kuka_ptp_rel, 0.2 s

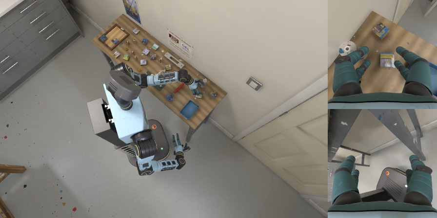R joints -20 12 5 72 85 -62 27, 301 -176 691, 33 78 -54, 36 -63 -69, 112, tips 19 -66 131, 19 66 131, -19 66 131, -19 -66 131. L joints 15 9 -19 97 20 -69 79, 567 99 909, 54 -32 -78, -52 -86 0, 57, tips 19 37 131, 19 -37 131, -19 -37 131, -19 37 131. Torso joints 785. Base. Camera 162 -424 2324, 6 32 -95, 94 -34 -5

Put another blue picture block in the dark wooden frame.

R: PTP_REL {A1 -0.07, A2 -0.01, A3 0.01, A4 0.08, A5 0.00, A6 0.01, A7 -0.01}
L: PTP_REL {A1 -0.06, A2 0.03, A3 0.01, A4 0.11, A5 0.00, A6 -0.02, A7 0.01}
L: GRIP(56.7)
SET_base({forward 5.1, left -10.2, turn_left 0.06})
